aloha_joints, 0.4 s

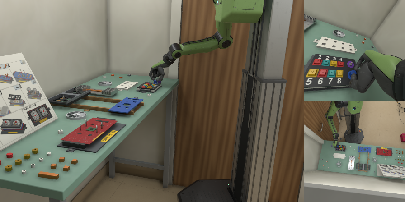R joints -22 33 105 -56 70, 368 -376 32, 11 10 -99, 69 -73 0, 6, tips 18 32 106, 18 60 108, 6 45 63, -10 43 56. Torso joints 824. Base. Camera 536 1470 454, -8 -96 -28, -100 7 3
[-0.387, 0.581, 1.841, -0.978, 1.218, 0.06, 0.018, 0.032, 0.106, 0.018, 0.060, 0.108, 0.006, 0.045, 0.063, -0.010, 0.043, 0.056, 0.824, 0.000, 0.000, 0.000]

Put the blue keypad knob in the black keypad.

[-0.387, 0.578, 1.835, -0.974, 1.216, 0.12, 0.018, 0.028, 0.107, 0.018, 0.064, 0.108, 0.006, 0.044, 0.065, -0.010, 0.042, 0.057, 0.823, 0.000, 0.000, 0.000]
